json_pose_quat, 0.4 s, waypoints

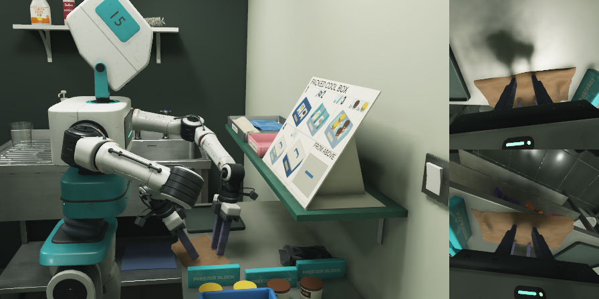R 341 -97 26, 46 12 -88, -26 97 0, 42. L 426 -74 24, -19 -5 -98, 25 -97 0, 42. Base. Camera 301 -1349 673, 11 97 -24, 99 -11 1
{"right": {"position": [0.341, -0.097, 0.026], "rotation": [0.245, -0.125, 0.961, 0.030], "gripper": 0.042}, "left": {"position": [0.426, -0.074, 0.024], "rotation": [0.013, 0.987, 0.126, -0.097], "gripper": 0.042}, "base": [0.000, 0.000, 0.000]}

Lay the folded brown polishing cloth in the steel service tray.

{"right": {"position": [0.342, -0.097, 0.016]}, "left": {"position": [0.426, -0.074, 0.015], "rotation": [0.014, 0.987, 0.126, -0.096]}}
